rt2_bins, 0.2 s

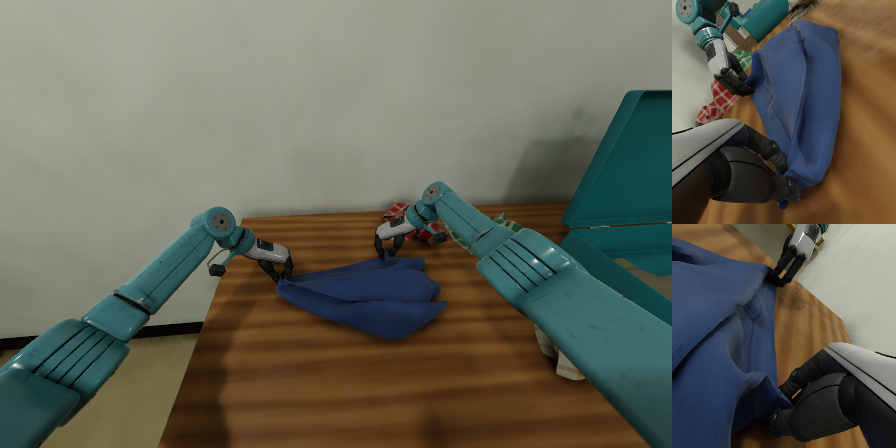R 679 -205 21, 0 0 -100, 30 95 0, 0, tips 16 40 125, 22 55 125, 4 50 127. L 623 101 19, 1 0 -100, -20 98 0, 0, tips 17 -46 125, 25 -60 126, 3 -54 126. Base. Head -6 37. Camera 198 -8 514, 79 -8 -60, -10 -99 0

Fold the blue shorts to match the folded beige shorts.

0 123 128 148 128 128 126 254 128 128 128 128 128 128 128 128 128 126 127 148 128 128 130 255 128 128 128 128 128 128 128 128 128 128 128 128 128 128
